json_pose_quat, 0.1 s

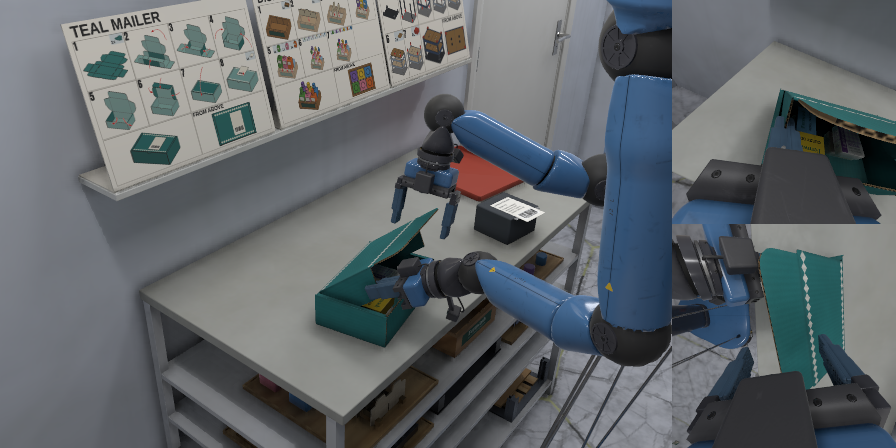R 478 25 216, 4 18 -98, 98 19 8, 94. L 493 154 118, 87 18 -45, 23 -97 6, 2. Base. Camera -114 1022 840, 55 -68 -48, -78 -63 0
{"right": {"position": [0.478, 0.025, 0.216], "rotation": [0.042, -0.632, -0.769, -0.084], "gripper": 0.094}, "left": {"position": [0.493, 0.154, 0.118], "rotation": [0.034, -0.844, -0.115, -0.522], "gripper": 0.002}, "base": [0.000, 0.000, 0.000]}

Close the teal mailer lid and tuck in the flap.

{"right": {"position": [0.469, 0.031, 0.210], "rotation": [0.050, -0.634, -0.768, -0.082]}, "left": {"position": [0.494, 0.154, 0.117], "rotation": [0.033, -0.845, -0.117, -0.521], "gripper": 0.000}}
